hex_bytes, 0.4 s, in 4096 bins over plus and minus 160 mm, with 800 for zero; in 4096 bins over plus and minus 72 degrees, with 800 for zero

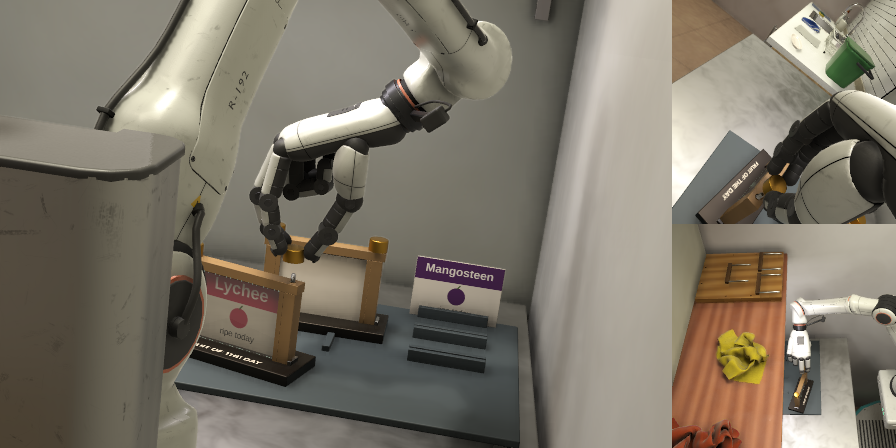R 0 386 1279, -12 99 3, -98 -13 13, 17, tips 21 48 176, 34 86 178, 9 85 178, -14 61 79, -31 59 72. Base. Camera 563, 3 27 96, 99 -12 0

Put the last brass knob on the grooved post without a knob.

8127F08667FE80A7DEFC6800800800800800800800800800800800800800800800800800800
